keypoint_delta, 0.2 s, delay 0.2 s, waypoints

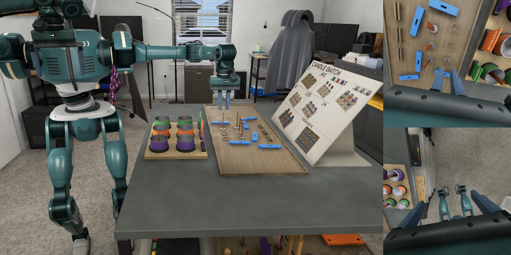R -396 155 813, 0 100 0, -95 0 -31, 110. L 128 328 1006, 1 100 0, -100 1 -2, 16. Base. Camera 430, 0 38 92, 100 0 0

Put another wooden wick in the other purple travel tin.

R500500500 L501520500498500498498501499 B500500500
